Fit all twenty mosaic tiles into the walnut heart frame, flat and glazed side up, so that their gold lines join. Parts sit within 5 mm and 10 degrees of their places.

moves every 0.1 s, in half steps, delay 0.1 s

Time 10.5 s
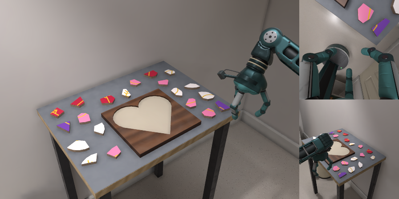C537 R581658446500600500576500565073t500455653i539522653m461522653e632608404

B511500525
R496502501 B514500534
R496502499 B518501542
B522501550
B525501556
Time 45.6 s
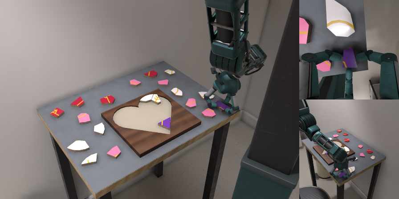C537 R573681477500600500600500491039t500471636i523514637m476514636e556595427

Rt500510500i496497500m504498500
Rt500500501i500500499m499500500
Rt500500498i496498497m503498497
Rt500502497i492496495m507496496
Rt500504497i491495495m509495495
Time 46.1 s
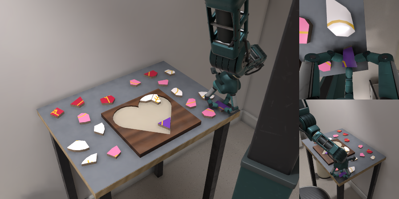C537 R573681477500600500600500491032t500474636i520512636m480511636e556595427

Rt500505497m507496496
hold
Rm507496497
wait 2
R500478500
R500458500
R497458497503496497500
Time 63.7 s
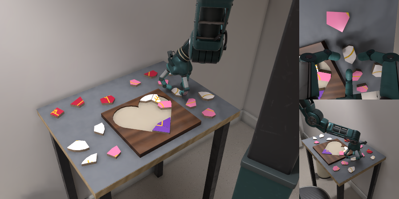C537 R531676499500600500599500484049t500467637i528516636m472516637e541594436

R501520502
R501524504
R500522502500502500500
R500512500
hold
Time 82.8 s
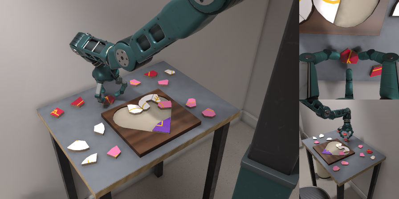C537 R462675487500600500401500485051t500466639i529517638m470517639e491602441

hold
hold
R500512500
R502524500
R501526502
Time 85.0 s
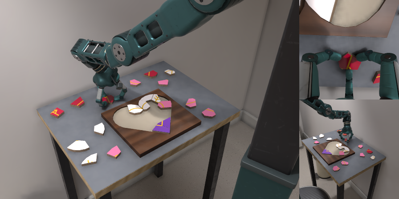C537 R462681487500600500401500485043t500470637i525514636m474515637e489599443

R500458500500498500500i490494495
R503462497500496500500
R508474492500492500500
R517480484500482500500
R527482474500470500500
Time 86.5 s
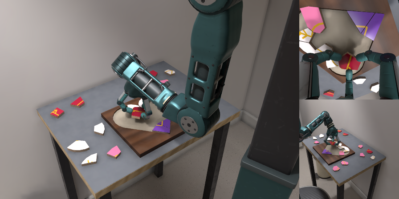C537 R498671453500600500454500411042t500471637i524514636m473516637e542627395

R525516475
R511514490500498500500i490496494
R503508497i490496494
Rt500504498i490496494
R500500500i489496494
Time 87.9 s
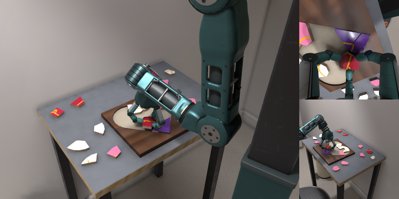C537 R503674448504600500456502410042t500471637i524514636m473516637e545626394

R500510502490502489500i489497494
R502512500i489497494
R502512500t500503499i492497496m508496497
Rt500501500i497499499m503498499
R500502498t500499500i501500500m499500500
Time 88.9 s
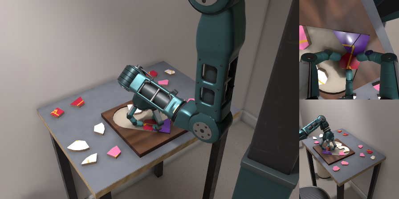C537 R504677448511599496454501411048t500468637i526515636m470517639e542627396

hold
hold
R500486500505500512500
R500472500509498523500t500498503i503502504m498501504
R489464501506492518500t500495509i507504511m494504511
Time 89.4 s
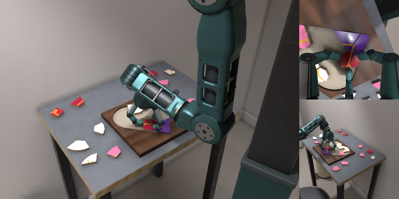C537 R503674448503600499455500411050t500467638i529517638m471517638e545626393

R470466505502484507500t500488514i508505512m492505512
R431476511500468500500t500486512i510506510m489506510
R399486518500454498500t500490506i509505505m491505505
R384494520500450500500i506503503
R380500519500452502500
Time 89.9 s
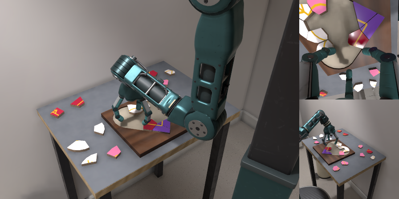C537 R483668452501600500486500401081t500452652i543525652m457525652e535627401

R380500519500456502500
R380498519500460500500t500498500
R379500521500462500500
R377500521500464502500
R379500521500466502500
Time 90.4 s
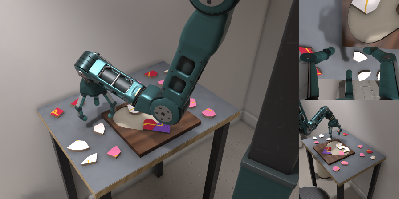C537 R449668457501600500524500403084t500450652i544525653m457525652e512623412

R380500519500466502500
R382502520500468502500
R390504518501472502500
R418508514501480502500
R450514510500488502500
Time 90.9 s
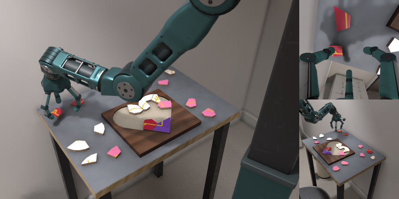C537 R420669462501600500550499413084t500450652i544525653m456525652e488610420

R476516504
R491512502500498502500
R498506501
R500502502501500502500
hold
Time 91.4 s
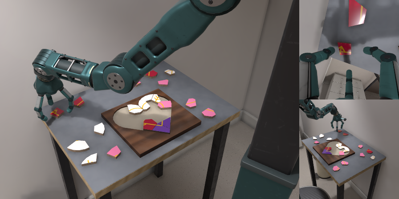C537 R416672463500600500552500415084t500450652i544525653m456525652e485607422

R500500498500500500500
hold
R500500500
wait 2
R502514500
R504528501
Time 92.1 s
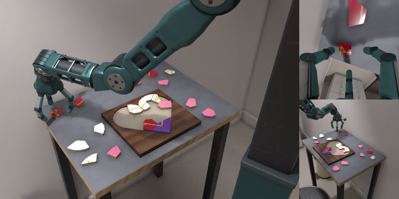C537 R416673462500600500552500415084t500450652i544525653m456525652e486607422

R502528500
R502520500
R512512495
R523504489
R528500488
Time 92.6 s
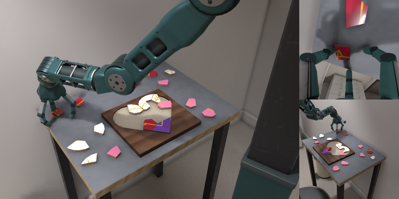C537 R419678461500600500552500415084t500450652i544525653m456525652e488609421

R530500489
R530500489
R528500488
R526500488
R526498488
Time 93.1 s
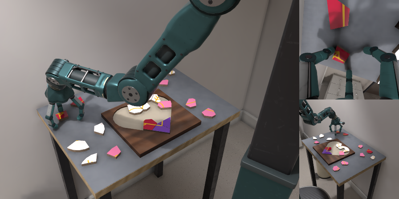C537 R427678458500600500552500415084t500449652i544525653m456525652e496615417

R514490493
R502480499
R496472501
R495470503500498500500t500503500i498499500m502499500
R490472508500486500500t500508497i493496497m507496497
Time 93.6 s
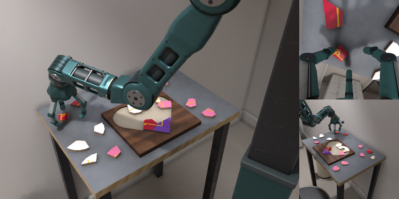C537 R428672458500600500553500415084t500450652i543525653m457525652e498616416

R483480512500472500500t500512492i490494491m510494492
R480506515500466500500t500511490i490494489m510494490
R480530515500466500500t500509490m505497493
R485534509500476500500t500504494i496498493m504498493
R495524503i496498494m504498493
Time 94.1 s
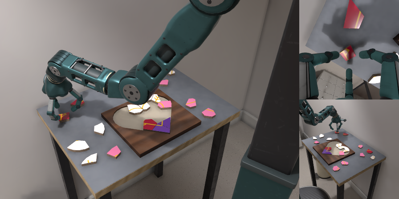C537 R423675461501600500574500432054t500466640i531518641m469518641e495614420

R500510500t500500499m503498495
Rt500501499
Rt500502499
Rt500501502i497498499m504498499
Rt500499501i501500500m501500500
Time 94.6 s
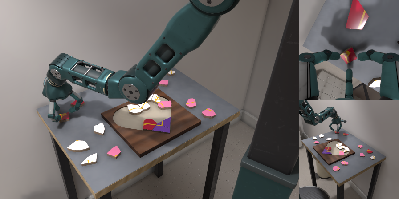C537 R423676461500600500574500433048t500467639i527516636m472516636e495614420

Rt500501499i499500500
Rt500501496i501501500m498501500
R500500500t500501497
R500502500500498500500
R500510502500492500500
R499520506500488500500
R499522504500490500500
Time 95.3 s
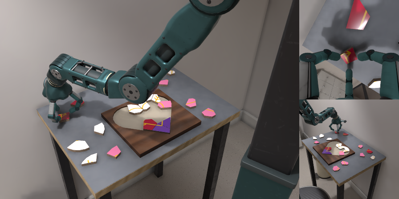C537 R423678461500600500576500436048t500467636i528516636m472516636e495614421

R500520500
R502512500
hold
hold
R500500500t500503500i498499500m503499500
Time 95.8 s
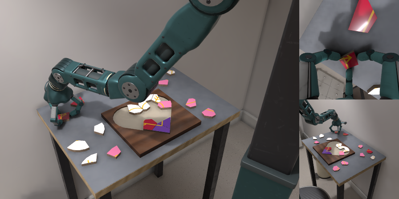C537 R423681461500600500578500438048t500467636i528516636m472516636e495614421

Rt500508500i493496500m507496500
Rt500500501i499499500m501499500
Rt500503499i495497498m505497498
Rt500505497i494497497m507496496
Rt500507497i492495496m509495496
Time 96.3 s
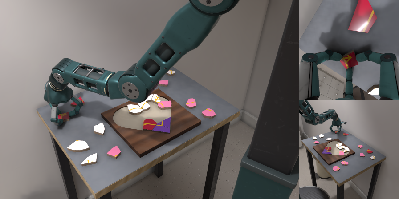C537 R423681461500600500578500438039t500471637i523513635m476514636e495614421

hold
hold
R500468500t500506497i496498498m508495496
R500440500t500505498i498499500m506496497
R500454500t500506497i498499499
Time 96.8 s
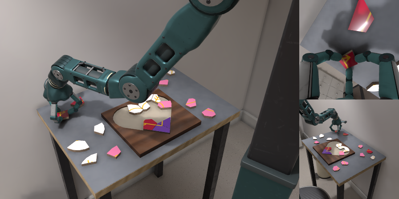C537 R423674462500600500578500438038t500471637i521512635m476514636e496614420

R500484498m507495496
Rt500507496i496498498m508495496
Rm508494495
Rm508494495
Rm508494495
R500500502m508494495
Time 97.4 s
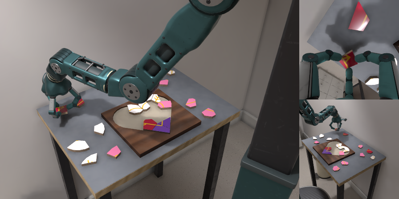C537 R423672461500600500578500438038t500471637i521512635m476514636e496614420

hold
Re500486500
R500502500m508494495e500474500
Rm508494495e498466501
Rm508494495e498464501
Rm508493495e498460501
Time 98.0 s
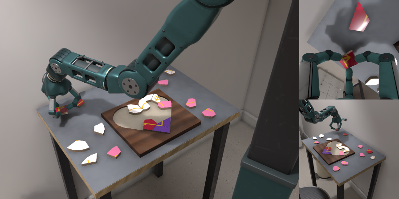C537 R423673462500600500578500438038t500471637i521512635m476514636e495607421

R500500500m508493495e495458503
Rm508493495e493458502
Rm508493495e493460504
R500498500m508493495e493464504
Rm508493495e493470502
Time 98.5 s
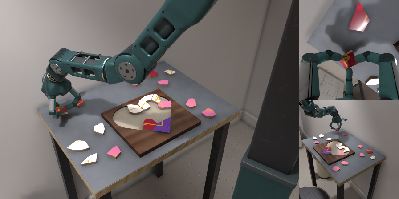C537 R423673462500600500578500438038t500471637i521512635m476514636e493596422

Rm508493495e495478503
Rm508493495
Ri497498499m508493495
Rm508493495
Rm508493495
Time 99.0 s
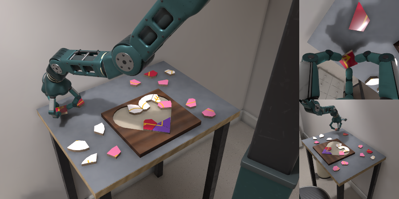C537 R423673462500600500578500438038t500471637i521512635m476514636e492593422

Rm508492495
Rm508492495
R507494498500504500500m508492495
R515484498500510500500m507492495
R539482491500530500500m507492495
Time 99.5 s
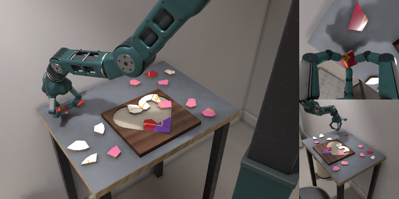C537 R424671461500600500576500435038t500471637i521512636m476514636e495595421

R574486484500558500500m507492495
R600492478500578500500i498498499m508492495
R611496477500586500500m507492495
R613500477498590500500m507492495
R613500479499592498500m507492495
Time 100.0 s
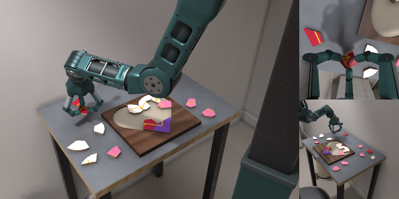C537 R450669456499600499516500401038t500471637i521512636m476514636e513605411

R610500480500590498500m507492495
R609502478500590498500m507492495
R607502478499590498500m507492495
R604500479497592497500i498499499m507492495
R593506482499584498500m507492495
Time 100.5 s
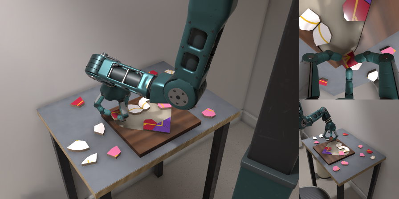C537 R480669450498600500436499424038t500471637i521512636m476514636e527608405

R574518486499568498500m507492495
R550524488499546498500m507492495
R524522494499524498500m507492495
R509516498499510498500m507492495
Ri499499499m507492495
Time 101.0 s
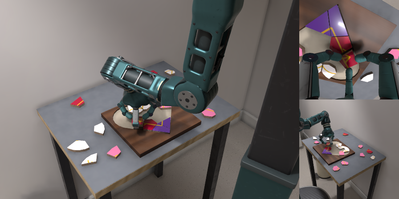C537 R492674448499600500412500453038t500471637i521512636m476514636e531608403

Rm507492495
Rm507492495
Rm507492495
Rm507492495
Rm507492495
Rm507492495
Rm507492495
R500500500503502497500m507492495
R500502498507506489500m507492495
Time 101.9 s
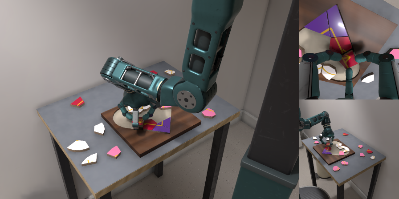C537 R492674448500600500412500453038t500471637i521512635m476514636e531608403

R499506498510508486500m507492495
R496510499511504488500m507492495
R498512500508502492500m507492495
R500514500m507492495
R500510500t500504498i499500500m504496498
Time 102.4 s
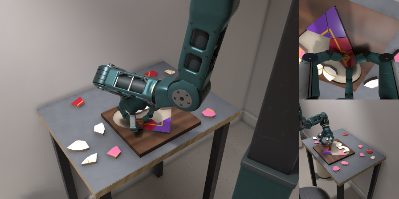C537 R492676447510599508410512458038t500471637i521512635m476514636e527608405

Rt500499500m501500500
Ri501501500m499501500
Rt500498500i502501500m498501500
Rt500497500i503502500m497502500
Rt500499500i504503501m498501500
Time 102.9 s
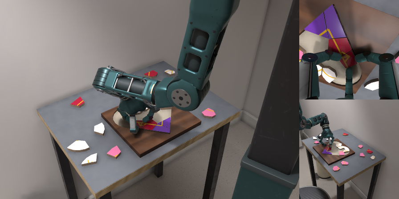C537 R492677447510599508410512458040t500469637i522513635m475515636e527608405

hold
Rt500501499
Ri502501500
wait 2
R502484500491500510500
R501468502484498521500t500497502i503502503m497502503
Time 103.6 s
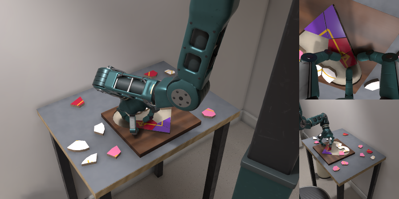C537 R492677447509599507410511457045t500469636i527515636m473515636e528608405

R492462508488490515500t500494508i508505511m492505511
R478464515495476505500t500488515i512507516m491505514
R449476528500452500500t500485513i513507512m490506510
R423488542502432500500i509505506m491505506
R414496548500422500500m493504503
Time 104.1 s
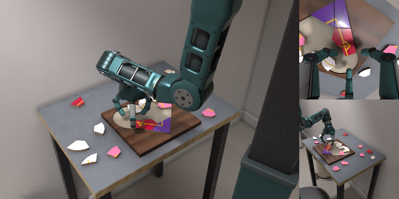C537 R484669452500600500425500434074t500455651i540523652m462522650e525608407

R411498550500418500500
R409500551502416500500t500498500
R408500553501416502500
R406500553500418502500
R406500553500418502500
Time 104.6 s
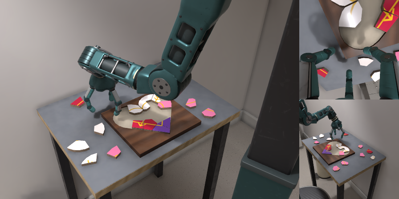C537 R459668466501600499493499400083t500450653i543525652m457525652e511603416

R406502553501418502500
R411504552501422504500
R432508539501442504500
R461514523501466502500
R481516510500484502500
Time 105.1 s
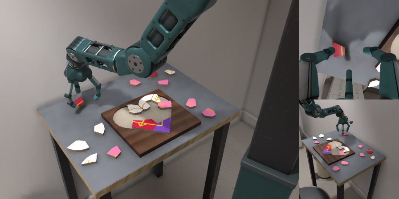C537 R437670479501600500556500417083t500450653i543525652m457525652e498594427

R493512502500494502500
hold
hold
hold
hold
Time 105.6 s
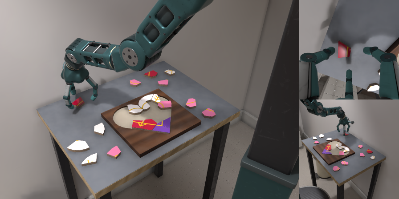C537 R435672480500600500560500420083t500450653i543525652m457525652e497594428

hold
R500516500
R500530502
R500530502
R500520500
R509512490
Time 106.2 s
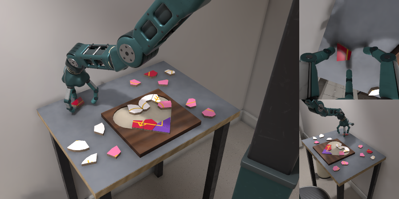C537 R435677480500600500560500420083t500450653i543525652m457525652e494591431

R518502478
R522500470
R519498474
R510490486
R501480496
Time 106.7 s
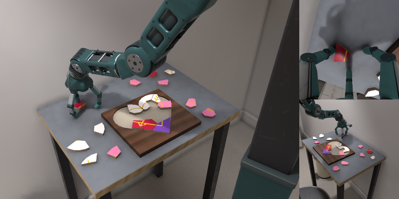C537 R440677474500600500560500420084t500450653i543525652m457525652e501597424

R497472503
R497472505t500503500i498499500m502499500
R491476510500490500500t500508496i493496496m507496496
R486486515500480500500t500512491i490494492m510494492
R486508515500480500500t500511489i490494490m510494490
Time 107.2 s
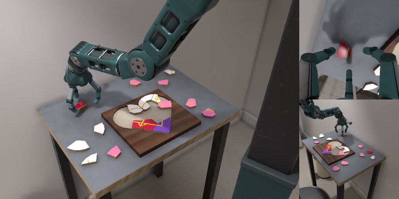C537 R438671476500600500564500423073t500455650i539523650m461523651e501597425

R489528512500486500500t500509489i495497493m505497493
R495528505t500504495i496498493m504498493
R498516501500498500500i496498493m504498493
Ri497498495m503498495
Rt500501499
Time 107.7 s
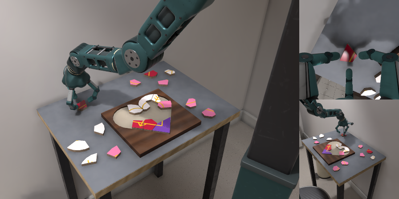C537 R436676478500600500570500429050t500466639i529516638m471517638e498594428

R500500500t500502497
Rt500501502i497498499m503498499
Rt500499501i501500500m500500499
Rt500500499i499500500m501500500
Ri501501500m499501500
